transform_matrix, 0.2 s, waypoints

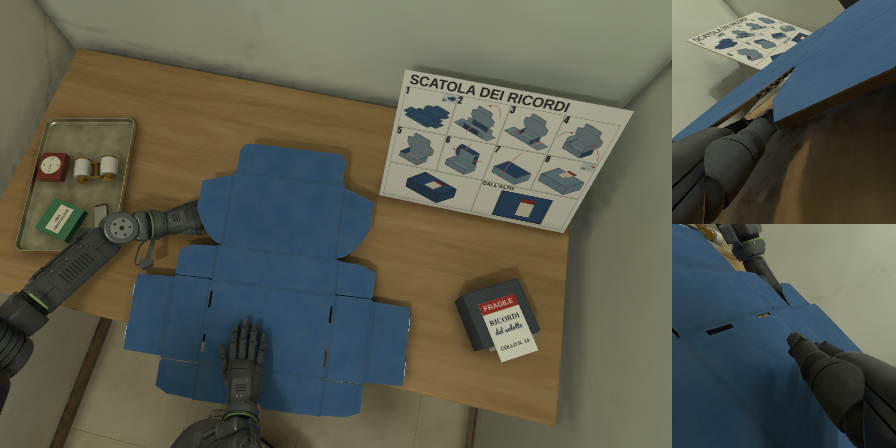R 426 85 783, 29 22 -93, 74 57 36, 25, tips 46 87 62, 22 121 81, 4 128 86, -15 122 82, -33 101 75. L 614 342 762, 31 -21 -93, -76 53 -37, 25, tips 46 -87 63, 22 -120 81, 3 -129 86, -15 -122 82, -34 -103 72. Base. Camera 502 -102 1769, 27 20 -94, 57 -82 -1
right matrix: -0.610 0.738 0.289 0.426 0.793 0.568 0.222 0.085 -0.001 0.365 -0.931 0.783; gripper: 0.025; thumb: 0.046 0.087 0.062; index: 0.022 0.121 0.081; middle: 0.004 0.128 0.086; ring: -0.015 0.122 0.082; little: -0.033 0.101 0.075
left matrix: -0.567 -0.764 0.307 0.614 -0.823 0.526 -0.213 0.342 0.002 -0.374 -0.928 0.762; gripper: 0.025; thumb: 0.046 -0.087 0.063; index: 0.022 -0.120 0.081; middle: 0.003 -0.129 0.086; ring: -0.015 -0.122 0.082; little: -0.034 -0.103 0.072
base: 0.000 0.000 0.000

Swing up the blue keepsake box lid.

right matrix: -0.609 0.737 0.294 0.444 0.793 0.566 0.226 0.105 0.000 0.371 -0.929 0.760; ring: -0.015 0.121 0.082; little: -0.033 0.102 0.073
left matrix: -0.568 -0.764 0.307 0.614 -0.823 0.526 -0.213 0.342 0.002 -0.374 -0.928 0.762; thumb: 0.046 -0.088 0.063; middle: 0.003 -0.128 0.086; ring: -0.015 -0.121 0.082; little: -0.034 -0.102 0.072
